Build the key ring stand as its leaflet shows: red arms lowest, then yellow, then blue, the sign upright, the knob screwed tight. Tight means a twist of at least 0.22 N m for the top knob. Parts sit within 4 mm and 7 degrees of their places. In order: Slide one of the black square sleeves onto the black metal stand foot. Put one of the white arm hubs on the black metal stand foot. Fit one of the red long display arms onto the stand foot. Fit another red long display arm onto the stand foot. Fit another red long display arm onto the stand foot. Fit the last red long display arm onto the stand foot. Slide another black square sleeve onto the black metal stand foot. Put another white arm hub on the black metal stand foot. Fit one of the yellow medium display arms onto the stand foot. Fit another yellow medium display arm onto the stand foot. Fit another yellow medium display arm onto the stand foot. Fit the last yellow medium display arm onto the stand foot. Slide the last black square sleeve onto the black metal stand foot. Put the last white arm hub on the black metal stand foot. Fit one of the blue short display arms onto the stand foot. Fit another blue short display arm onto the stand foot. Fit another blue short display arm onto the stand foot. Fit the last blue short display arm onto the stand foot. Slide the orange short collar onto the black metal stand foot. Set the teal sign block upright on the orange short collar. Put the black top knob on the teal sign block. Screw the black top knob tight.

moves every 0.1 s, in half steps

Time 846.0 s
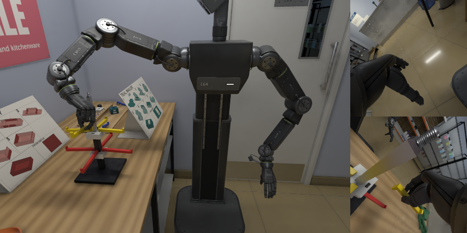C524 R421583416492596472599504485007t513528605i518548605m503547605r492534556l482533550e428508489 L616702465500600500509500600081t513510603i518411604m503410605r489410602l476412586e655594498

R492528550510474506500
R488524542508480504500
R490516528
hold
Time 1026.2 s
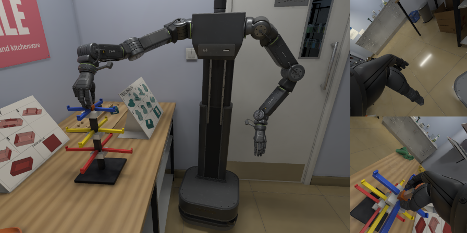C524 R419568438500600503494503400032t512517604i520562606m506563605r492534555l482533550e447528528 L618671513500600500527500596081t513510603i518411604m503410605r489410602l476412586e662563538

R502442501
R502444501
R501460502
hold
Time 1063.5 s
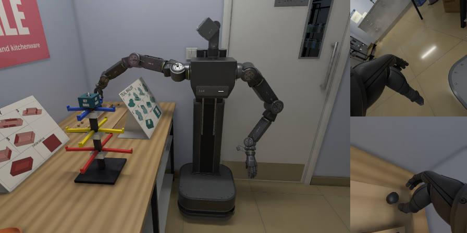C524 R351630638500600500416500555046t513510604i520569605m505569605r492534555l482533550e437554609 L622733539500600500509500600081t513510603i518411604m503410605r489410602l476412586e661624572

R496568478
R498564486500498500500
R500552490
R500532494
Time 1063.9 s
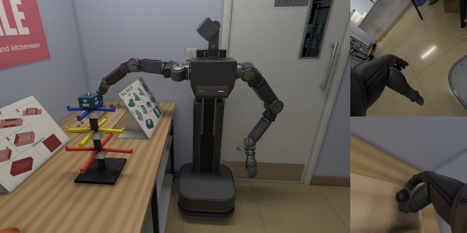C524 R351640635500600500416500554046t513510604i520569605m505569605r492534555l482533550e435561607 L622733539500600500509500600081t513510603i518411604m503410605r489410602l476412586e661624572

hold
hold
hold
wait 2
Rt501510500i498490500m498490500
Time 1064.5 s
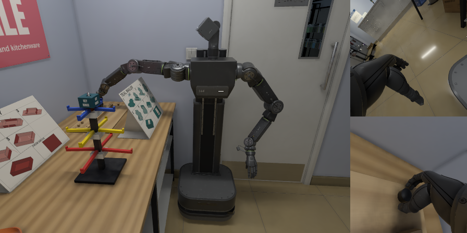C524 R350641635500600500416500554046t513510604i520569605m505569605r492534555l482533550e435563606 L622733539500600500509500600081t513510603i518411604m503410605r489410602l476412586e661624572

hold
hold
hold
Rt500504500i499498500m500498500
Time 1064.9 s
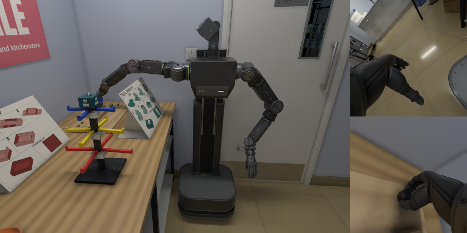C524 R350641635500600500416500554030t514518605i518560605m503560605r492534555l482533550e435563606 L622733539500600500509500600081t513510603i518411604m503410605r489410602l476412586e661624572

Rt500505500i499497500m501497500
Ri499496500m501496500
Ri500495500m501495499
Ri500494499
Ri501494499m500495498
hold
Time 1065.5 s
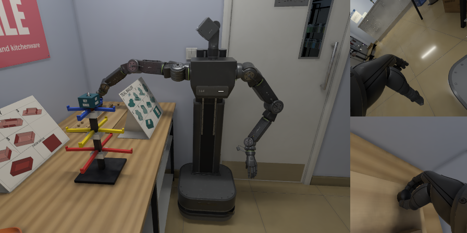C524 R350641635500600500416500554028t514517605i518558606m504558605r492534555l482533550e435563606 L622733539500600500509500600081t513510603i518411604m503410605r489410602l476412586e661624572

hold
R502480500
R504462500
R504452500504496502500
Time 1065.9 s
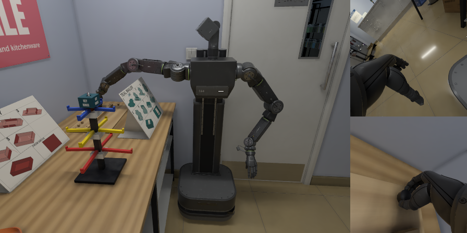C524 R350638635500600500416500554029t514516605i518557606m504558605r492534555l482533550e435561607 L622733539500600500509500600081t513510603i518411604m503410605r489410602l476412586e661624572

R508450500506492506500
R516452496510482508500
R528454490512474510500
R544454482514464510500
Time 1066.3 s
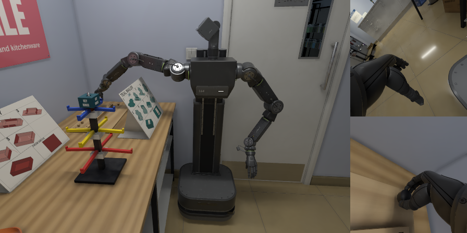C524 R353631635495600506411493545029t514516605i518557606m504557605r492534555l482533550e437551606 L622733539500600500509500600081t513510603i518411604m503410605r489410602l476412586e661624572

R558458474514456510500
R570464464512452506500
R576472456510450504500
R578480448510450500500
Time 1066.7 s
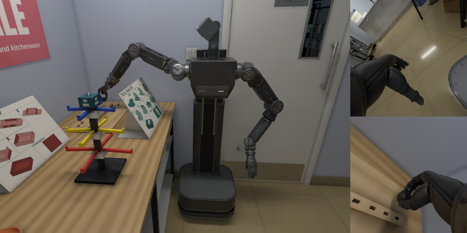C524 R363626630489599511403487520029t514516605i518557606m504557605r492534555l482533550e440536602 L622733539500600500509500600081t513510603i518411604m503410605r489410602l476412586e661624572

R578486440508448498500e532440494
R574494430504448494500e534450508
R566498422502448492500e532458514
R554500410498450488500e528470518
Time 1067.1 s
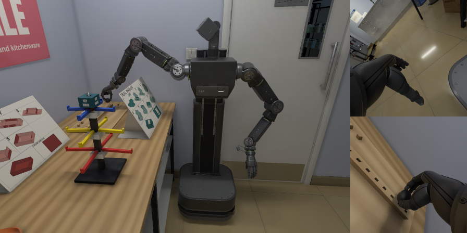C524 R374625619488599512401489492029t514516605i518557606m504557605r492534555l482533550e444527600 L622733539500600500509500600081t513510603i518411604m503410605r489410602l476412586e661625572

R540502400494454484500e526480530
R522498402490462484500e516490520 L500500500
R508492410486470484500e502494492
R498488428486478486500e490496466
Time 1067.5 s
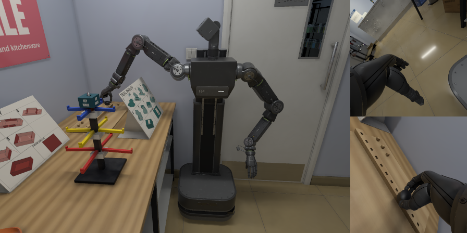C524 R376624604495600505404496472029t514516605i518557606m504557605r492534555l482533550e447524601 L622733540500600500509500600081t513510603i518411604m503410605r489410602l476412586e661625572

R496488444488486488500
R498492464492492490500
hold
R500496492
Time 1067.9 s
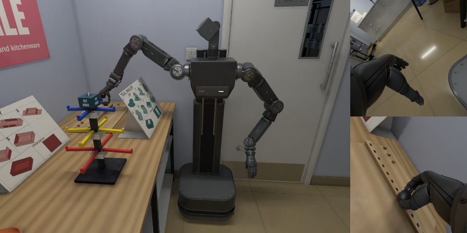C524 R376623598500600500406500467029t514516605i518557606m504557605r492534555l482533550e445524595 L622733539500600500509500600081t513510603i518411604m503410605r489410602l476412586e661625572

hold
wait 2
R502498500
R502494500 L502496500
R502484500e500486504 L502486500e500486500
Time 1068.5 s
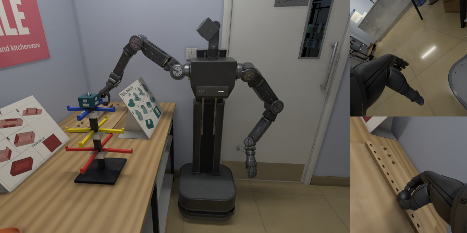C524 R376623598500600500406500467029t514516605i518557606m504557605r492534555l482533550e445524595 L622733539500600500509500600081t513510603i518411604m503410605r489410602l476412586e661624572

R502472500e500474504 L502476500e498474500
R502460500e500462504 L500464500e498462500
R502450500e500454500 L500452500e500454500
R502440500e502444496 L500440500e506444500
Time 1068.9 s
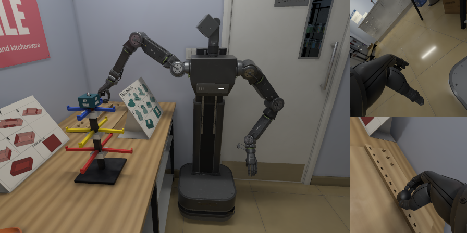C524 R376617598500600500406500467029t514516605i518557606m504557605r492534555l482533550e445519595 L622727540500600500509500600081t513510603i518411604m503410605r489410602l476412586e661619572

R502434500e502440494 L502436500e506440502
R502434500e502440496 L502438500e504440500
R502438500e500442498 L500440500e502442500
R500440500e500444500 L500442500e500444500
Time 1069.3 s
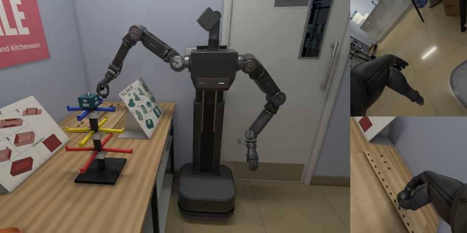C524 R376607598500600500406500467029t514516605i518557606m504557605r492534555l482533550e445509594 L622717540500600500509500600081t513510603i518411604m503410605r489410602l476412586e662610572

R500442500e500444500 L500444498e500444500
R502444500e500446502 L502446498e498446500
R502442498e500444500 L502444500e500444500
R502440498e500442500 L500442500e500442500
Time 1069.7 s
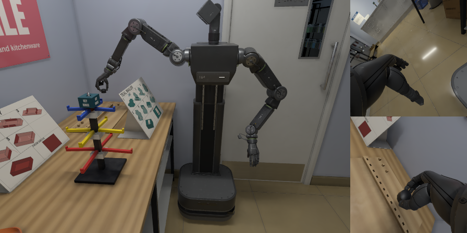C524 R376598598500600500406500467029t514516605i518557606m504557605r492534555l482533550e445500594 L622708539500600500509500600081t513510603i518411604m503410605r489410602l476412586e662601573

R502442498e500442500 L500444500e498444500
R502440500e500442500 L500444500e500442500
R502444500e500444500 L502446500e498444500
R502442500e500444500 L502444500e500444500
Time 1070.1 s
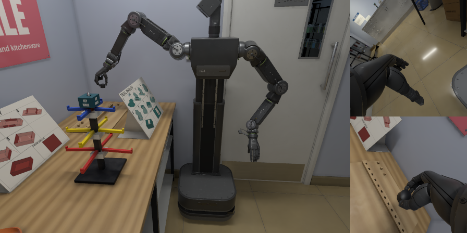C524 R376589598500600500406500467029t514516605i518557606m504557605r492534555l482533550e445491594 L622699540500600500509500600081t513510603i518411604m503410605r489410602l476412586e662592573

R502444500e500446500 L502446500e500444500
R502442500e500444500 L500444500e500444500
R502442500e500444500 L500444500e500444500
R502442500e500444500 L500444498e500444500
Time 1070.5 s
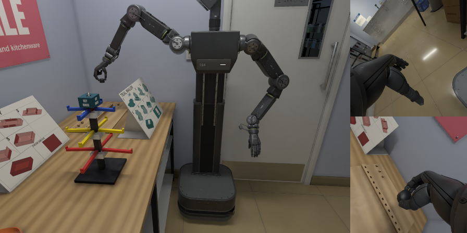C524 R376580598500600500406500467029t514516605i518557606m504557605r492534555l482533550e445482594 L622690540500600500509500600081t513510603i518411604m503410605r489410602l476412586e662583573

R502444500e500446500 L502446498e498446500
R502444498e500446500 L502446500e500446500
R502444498e500446500 L502446500e500446500
R502444498e500446500 L502446500e500446500
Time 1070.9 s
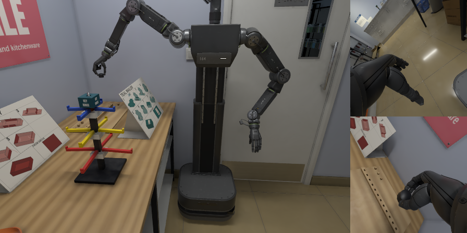C524 R376572598500600500406500467029t514516605i518557606m504557605r492534555l482533550e445473594 L622681539500600500509500600081t513510603i518411604m503410605r489410602l476412586e662574573

R502444500e500446500 L502446500e500446500
R502446500e498448502 L502448500e498448500
R502452500e498450506 L500454500e494450500
R502462500e496458508 L500464500e490460500
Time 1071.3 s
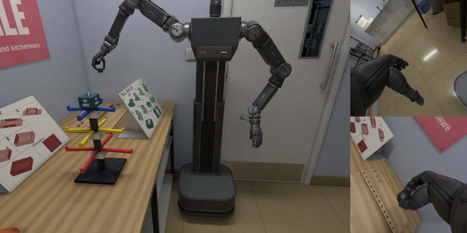C524 R376563598500600500406500467029t514516605i518557606m504557605r492534555l482533550e445465594 L622673540500600500509500600081t513510603i518411604m503410605r489410602l476412586e662565573

R502474500e496472506 L500476500e492472500
Re498486502
hold
hold
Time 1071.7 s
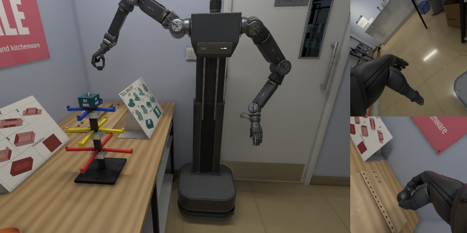C524 R376560598500600500406500467029t514516605i518557606m504557605r492534555l482533550e445462595 L622670540500600500509500600081t513510603i518411604m503410605r489410602l476412586e661562573

hold
hold
hold
B504500500
B511500500
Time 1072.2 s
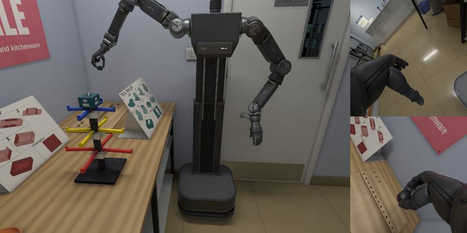C524 R376560598500600500406500467029t514516605i518557606m504557605r492534555l482533550e445462595 L622670539500600500509500600081t513510603i518411604m503410605r489410602l476412586e661562572

B521500500
B530500500
B539500501
B546500501
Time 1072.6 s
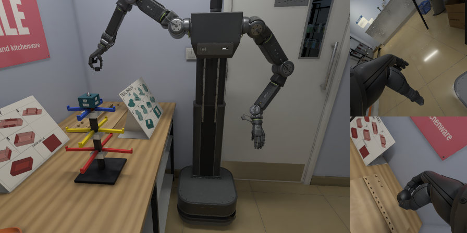C524 R375560585500600500406500467029t514516605i518557606m504557605r492534555l482533550e444461582 L621670527500600500509500600081t513510603i518411604m503410605r489410602l476412586e660562560

B553500501
B558500501
B561500501
B563500501
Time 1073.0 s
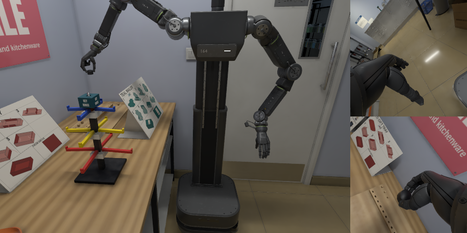C524 R372560559500600500406500467029t514516605i518557606m504557605r492534555l482533550e441461557 L619670502500600500509500600081t513510603i518411604m503410605r489410602l476412586e658562535

B564500501
B563500500
B561500500
B558500501
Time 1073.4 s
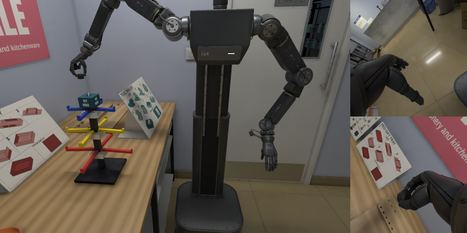C524 R370560531500600500406500467029t514516605i518557606m504557605r492534555l482533550e439462529 L616670474500600500508500600081t513510603i518411604m503410605r489410602l476412586e656562508

B553500501
B546500501
B539500501
B531500500
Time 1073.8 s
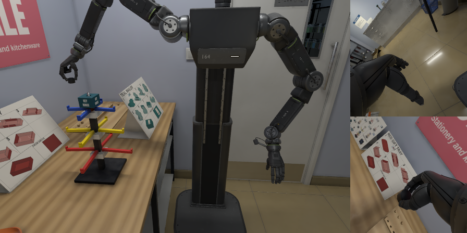C524 R368560509500600501406500466029t514516605i518557606m504557605r492534555l482533550e437461508 L615670453500600501508499600081t513510603i518411604m503410605r489410602l476412586e654562487

B522500500
B513500500
hold
hold
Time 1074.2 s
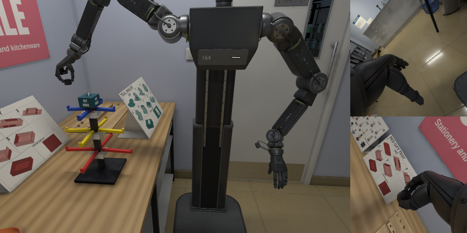C524 R367560503500600500406500466029t514516605i518557606m504557605r492534555l482533550e436462501 L614670447500600500508500600081t513510603i518411604m503410605r489410602l476412586e653562481

hold
hold
hold
hold
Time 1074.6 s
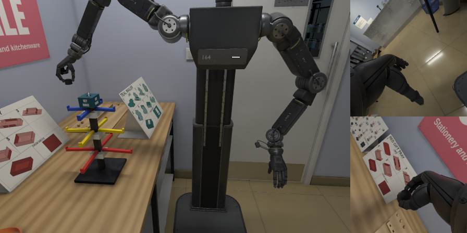C524 R367560504500600500406500466029t514516605i518557606m504557605r492534555l482533550e436461501 L614670447500600500508500600081t513510603i518411604m503410605r489410602l476412586e653562481

R512496482498494498500
R522494468496488494500
R532498446494480492500
R538504424492472490500
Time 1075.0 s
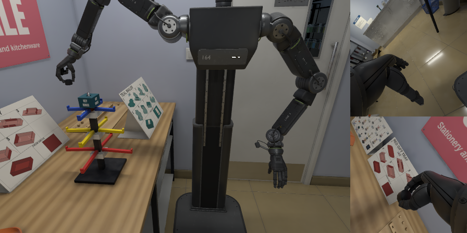C524 R370560499502600499408501461029t514516605i518557606m504557605r492534555l482533550e437460500 L614670447500600500508500600081t513510603i518411604m503410605r489410602l476412586e653562481

R545512406492464490500
R549516394490458490500
R551514388492454492500
R553508388492452494500
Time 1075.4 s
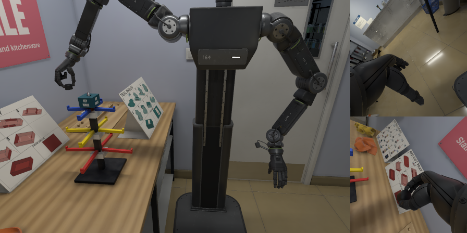C524 R377562483508600495418504443029t514516605i518557606m504557605r492534555l482533550e436460497 L614670447500600500508500600081t513510603i518411604m503410605r489410602l476412586e653562481

R557494388492452498500
R563482390492452500500
R571466394494452502500
R577452398496454504500
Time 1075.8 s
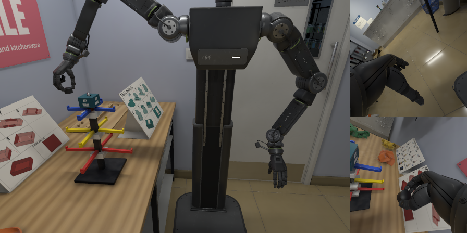C524 R386561466510599494436502423029t514516605i518557606m504557605r492534555l482533550e438458494 L614670447500600500508500600081t513510603i518411604m503410605r489410602l476412586e653562481

R583442404498456506500
R589436411498458508500
R594440419500464510500
R594446429502468510500
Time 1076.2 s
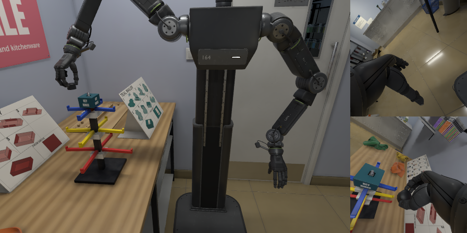C524 R398552451506600496455499411029t514516605i518557606m504557605r492534555l482533550e445449492 L614670447500600500508500600081t513510603i518411604m503410605r489410602l476412586e653562481

R590462441504474510500e542468518
R580480450504480510500e526484534
R566496462504486508500e510500538
R550504474504492508500
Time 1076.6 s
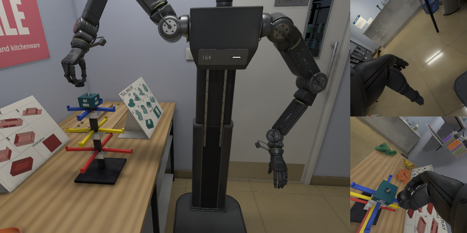C524 R411547442501600499466499406029t514516605i518557606m504557605r492534555l482533550e450446496 L614670447500600500508500600081t513510603i518411604m503410605r489410602l476412586e653562481

R530504484
R516502492
R508500496500498500500
hold
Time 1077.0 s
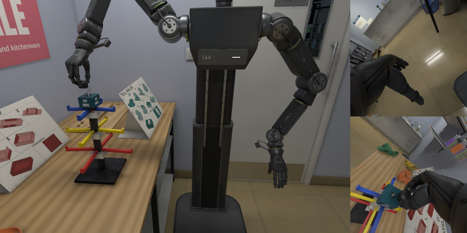C524 R415548440499600500468500405029t514516605i518557606m504557605r492534555l482533550e450447499 L614670447500600500508500600081t513510603i518411604m503410605r489410602l476412586e653562481

hold
hold
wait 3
R510506496500500496500
R518512490502500492500
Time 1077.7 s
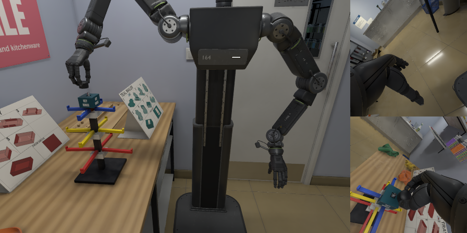C524 R415548440500600500468500405029t514516605i518557606m504557605r492534555l482533550e450447498 L614670447500600500508500600081t513510603i518411604m503410605r489410602l476412586e653562481

R522520488502500492500
R520524488502500492500
R514528494
R508528498
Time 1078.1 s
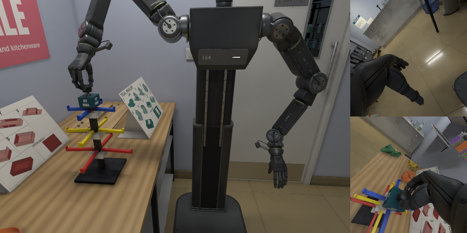C524 R419552438504600501468502405029t514516605i518557606m504557605r492534555l482533550e447449497 L614670447500600500508500600081t513510603i518411604m503410605r489410602l476412586e653562481

R504520500
hold
hold
hold
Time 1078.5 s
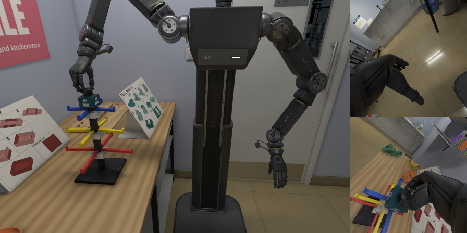C524 R419554438504600501468502405028t514516605i518557606m504558605r492534555l482533550e444451499 L614670447500600500508500600081t513510603i518411604m503410605r489410602l476412586e653562481

hold
R500502502500542500500t500510498i501496499m501498499
R502502502500586500500t501525493i500489497m501491497r500501499l501500499e465596620
R502502504500620500500t504539484i499482493m501485493r500500497l501500498
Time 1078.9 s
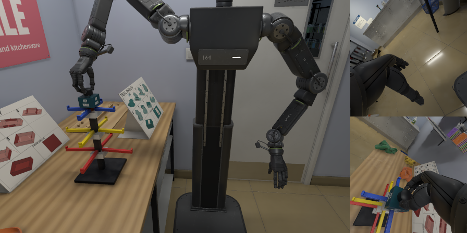C524 R419555438505600501452503412027t512518605i520557605m505558605r492534555l482533549e443456507 L614670447500600500508500600081t513510603i518411604m503410605r489410602l476412586e653562481

R502498502500636500500t505541481i498480492m500481492
R500496500500644502500t506538482i497479492m499480491r500500498l501500498
R500496498500646504500m499479491r500500498l501500498e440560438
R502496500500648504500t506537482r500500498e451522396
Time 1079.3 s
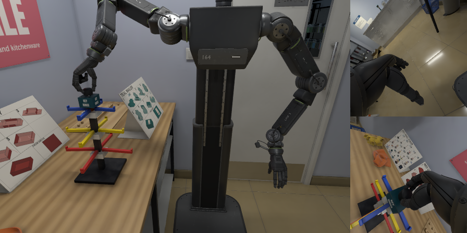C524 R419555438505600497405504469024t512520605i520556605m505558605r492534552l483533547e434472511 L614670447500600500508500600081t513510603i518411604m503410605r489410602l476412586e653562481

R502496502500648502500r500500498l500500498e467492370
R504496502500648502500e489462352
R504496500502648502500t507539482i496481493r500500498l500500498e509446348
R506496500502648502500e529438350
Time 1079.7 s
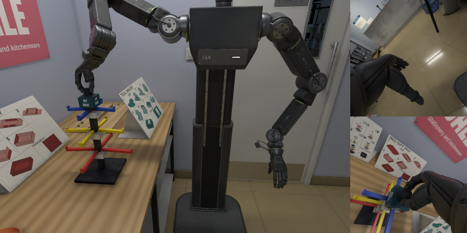C524 R418555438501600495412503548024t512519605i521555605m508558605r492533550l482533545e430468490 L614670447500600500508500600081t513510603i518411604m503410605r489410602l476412586e653562481

R506496500502646502500t508539481m496480491r500501498l500501499e545438356
R508496500500646500500e557442362
R508496498500646502500e549464384
R506496496498646502500i499480492m500483492r500501499l500501499e537484410
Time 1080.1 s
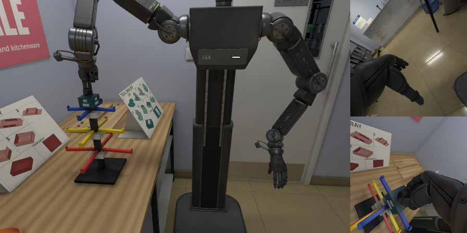C524 R418555438497600498474502597023t519520604i518556605m503555605r492534548l482534544e437459468 L614670447500600500508500600081t513510603i518411604m503410605r489410602l476412586e653562481

R504496494498646502500t500538482
R504496496498646502500
R504496496498646500500t498537482i498479492m502484492r499501499l500501500e480524508
R502496496498646500500
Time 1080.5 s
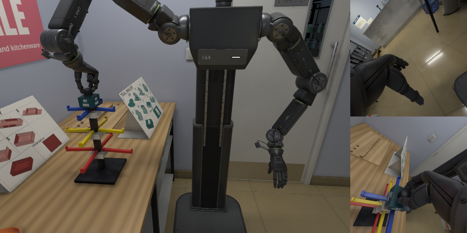C524 R419555438495600500553502585023t519521604i520556605m503556605r492535547l482535543e437461463 L614670447500600500508500600081t513510603i518411604m503410605r489410602l476412586e653562481

R502496496498646500500
R502494496500646500500
R502496498500646500500
R502496498500646500500
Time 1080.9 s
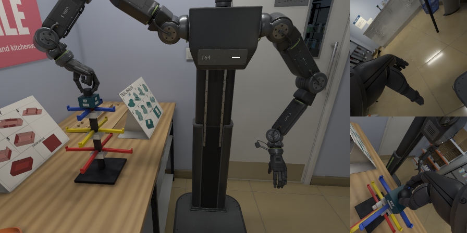C524 R419555438497600504598502520023t517521604i522556605m505557605r491536547l482535543e434463470 L614670447500600500508500600081t513510603i518411604m503410605r489410602l476412586e653562481

R504496496500644500500t500537483m499481491
R502496496500644500500
R502494496500644500500
R502494496500630502500
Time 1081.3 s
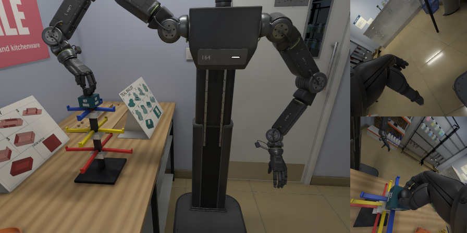C524 R419555438501600504583502444023t517520605i521555605m503556604r491536547l482535543e436458480 L614670447500600500508500600081t513510603i518411604m503410605r489410602l476412586e653562481

R502494498500610502500
R500496498500574500500
R502496498500540500500t500538482m501483492
hold
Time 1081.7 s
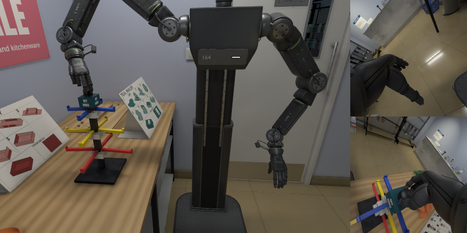C524 R419555438503600504546502411023t516520605i521555605m503556604r491536547l482535543e439454486 L614670447500600500508500600081t513510603i518411604m503410605r489410602l476412586e653562481

hold
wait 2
Rt499523493i497489497m501490496
Rt500502500i500499500m500499500
Rt500499500i500501500m500501500
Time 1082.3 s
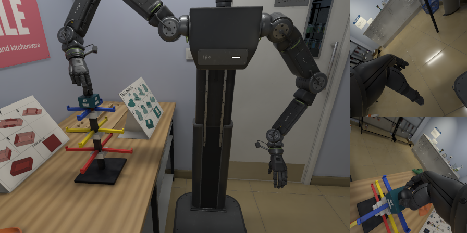C524 R419555438503600504544502410025t515518605i521556606m504557605r491536547l482535543e440454486 L614670447500600500508500600081t513510603i518411604m503410605r489410602l476412586e653562481

Rt500499500i501501500m499501500
Rt500500499i500502499m500502499
Rt500499500i500502500m500503500
Rt498494499i499508500m500508500r500499502l500500501
